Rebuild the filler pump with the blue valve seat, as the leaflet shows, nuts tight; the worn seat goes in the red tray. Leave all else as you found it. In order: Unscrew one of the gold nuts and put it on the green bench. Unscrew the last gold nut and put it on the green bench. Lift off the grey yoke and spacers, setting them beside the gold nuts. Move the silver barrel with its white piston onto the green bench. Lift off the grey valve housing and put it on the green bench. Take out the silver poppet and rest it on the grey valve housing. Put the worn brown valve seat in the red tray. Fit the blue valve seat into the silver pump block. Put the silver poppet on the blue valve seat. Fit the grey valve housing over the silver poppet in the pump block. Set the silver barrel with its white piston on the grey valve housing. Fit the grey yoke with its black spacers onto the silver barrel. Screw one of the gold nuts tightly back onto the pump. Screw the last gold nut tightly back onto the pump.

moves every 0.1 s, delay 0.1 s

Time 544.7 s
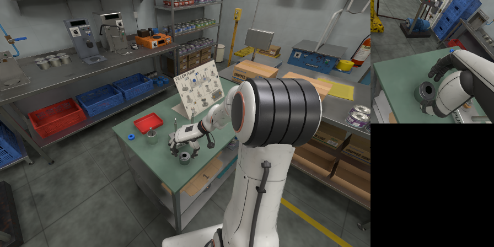C543 R499670378498600501402498522066t522522677i534610678m509610678r486558591l469556582e531541296 E487542

R501449505t500511500i500488500m500487500
R501450511t500510500i500487500m500487499
R501453520t500510500i500487500m500487500
R500458530499500501500t500511500i500494500m500494500
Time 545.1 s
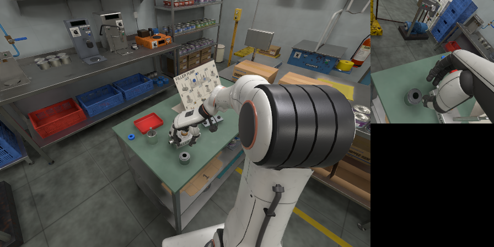C543 R499649380498600501402498522035t522537677i534594678m509593678r486557594l470555585e531538286 E487542

R500467538t500506500i500494500m500495500
R501473544500500502500t500505498i499496499m500496498r500500499l500500499
R501476547t500501500i500498500m500498500r499500500l500501500
R502482547501500502500t500504499i500498499m500498499
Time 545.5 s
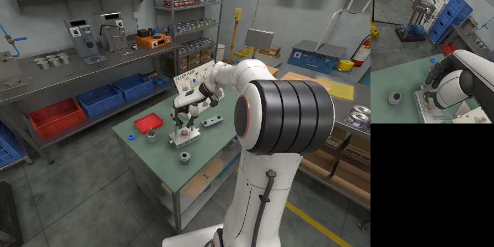C543 R499633396497600501402497522016t522547677i534584678m509584678r486557594l470555585e531540295 E487542

R501494547t501513497i499494498m500495498r500501497l501501497
R501511541t499501500i500500501m501500500r501500500l501500500
R500532526501500501500t500505499i500498500m500498500r500500499l500500499
R500546513t499494502i501503501m500503502r500500502l500499502
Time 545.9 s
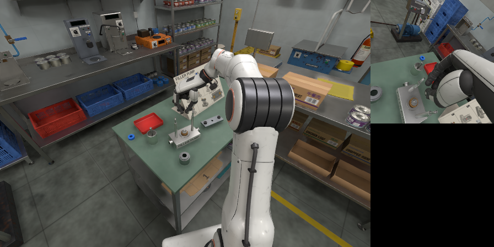C543 R500630415495600500403495522003t522556674i533580677m509580676r486558592l470556583e532549312 E487542

R500552504m500502501
R501549500r500500501
R501539498i500501500
R500526498
